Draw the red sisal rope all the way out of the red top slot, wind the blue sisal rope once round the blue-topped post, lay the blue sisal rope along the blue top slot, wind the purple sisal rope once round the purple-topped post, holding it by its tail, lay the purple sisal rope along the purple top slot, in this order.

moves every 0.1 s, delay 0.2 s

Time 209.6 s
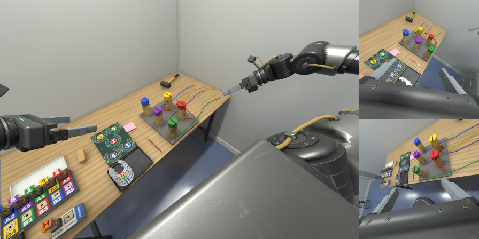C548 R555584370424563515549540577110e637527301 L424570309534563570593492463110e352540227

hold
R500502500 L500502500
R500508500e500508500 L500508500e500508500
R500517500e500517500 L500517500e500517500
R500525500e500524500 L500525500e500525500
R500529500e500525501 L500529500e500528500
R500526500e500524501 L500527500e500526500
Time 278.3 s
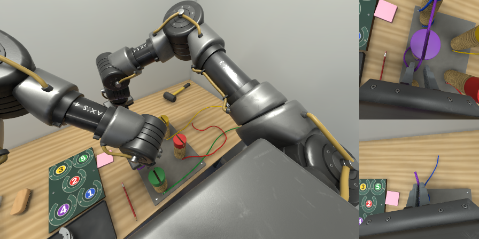C548 R425607358465587533568500573005e504519344 L463623305478593531582500558024e434518287

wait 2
R503502504 L500495499500500500503
R509506512 L500485497
R516511522 L497472495500500500508
R522515529 L494462492499501500500
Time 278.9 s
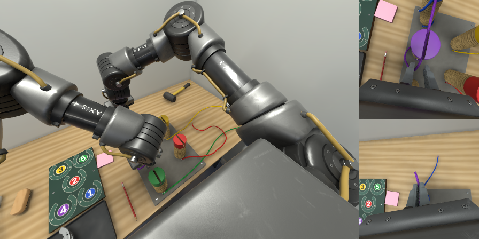C548 R427609361465588533568500573005e505520345 L463619304478593531582500558032e434516286

R524518532501501501500 L484460490499503500500e475464479
R523521531501502501500 L470464488499506499500e460467474
R521524528 L459470488498507499500
R518528524500502500500 L453475487498508499500
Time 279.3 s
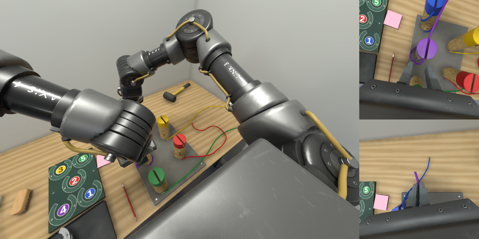C548 R436616373464587534569500572005e513525351 L455604300480593531585500553032e423504279

R516531520500503500500 L452478488498508499500
R514531516500504500500 L452479488498509499500
R513528513 L454480488497508500500
R509522509501502500500e506522506 L458482489498508500500
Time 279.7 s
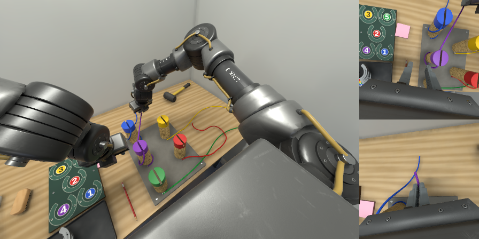C548 R442627380466587535572500570005e519534355 L439596296485594531590500544032e400498265

R506514507e506518505 L466485492498506500500
R503507504 L476489494499504500500
L486494497499502500500
hold
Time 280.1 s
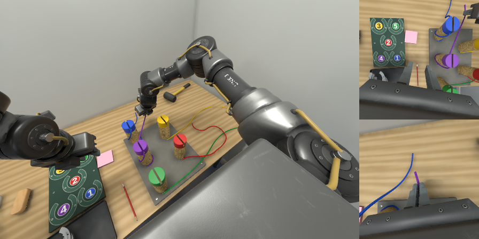C548 R445633383467587536573500568005e521540358 L424590292488595530593500536032e383497251

hold
R500500501500501500500 L500500501
hold
hold
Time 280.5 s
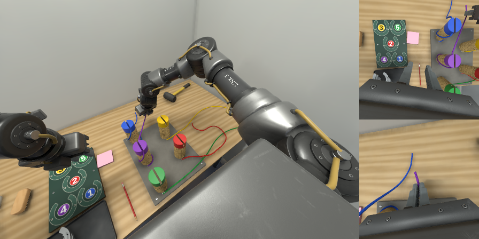C548 R445633383467587536573500568005e521540357 L423589292488595529593501536032e381497249

R499500501500500500520
hold
hold
R500500500
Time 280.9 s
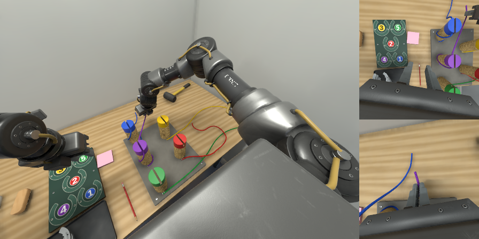C548 R445633383467587536574500568024e521541357 L423589292488595529593501536032e382497249

R501498499
R503491496
R506482492
R511471488
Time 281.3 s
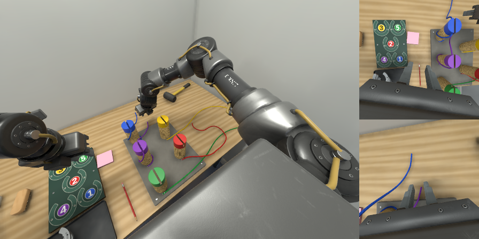C548 R445632382467587536574500568025e521540357 L423589292488595529593501536032e382497249

R514461485500500500504
R515455484
R514452485499500499505e515462494
R513450486498500498500e514461492
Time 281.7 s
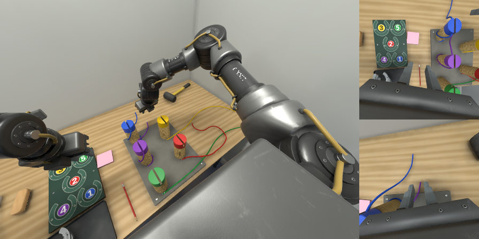C548 R450619377466587536573500568029e527530357 L423589292488595529593501536032e381497249

R512451487498500498500e513464491
R510455488498500498500e513468491
R509460491e511471490
R507470493499500498500
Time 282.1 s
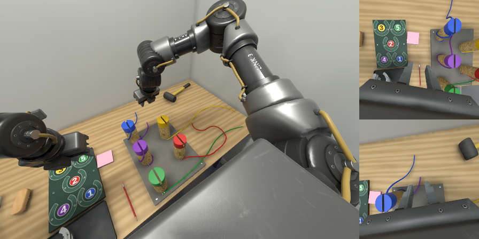C548 R455600372468588535573500568030e533515354 L423589292488595529593501536032e382497249

R505480495499500499500
R502490497
hold
hold
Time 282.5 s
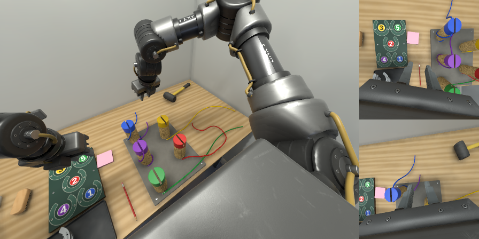C548 R457590370469589533573500568030e536509352 L423589292488595529593501536032e382497249

hold
hold
hold
hold
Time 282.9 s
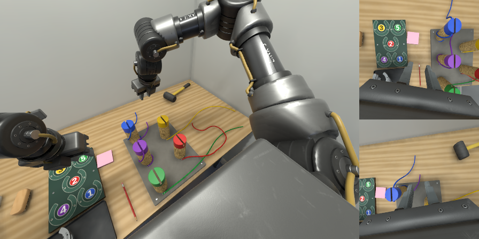C548 R457590370469589533573500568030e536509352 L423589292488595529593501536032e382497249

hold
hold
hold
hold
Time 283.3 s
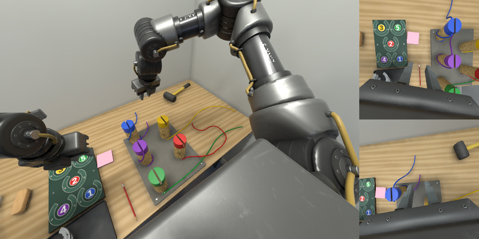C548 R457590370469589533573500568030e536509352 L423589292488595529593501536032e382497249

hold
hold
hold
hold
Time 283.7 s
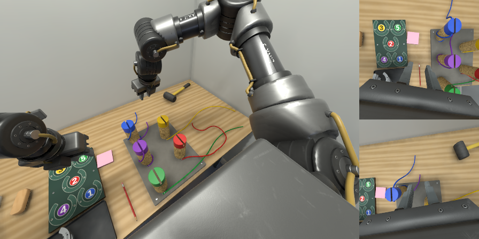C548 R457590370469589533573500568030e536509352 L423589292488595529593501536032e382497249

done
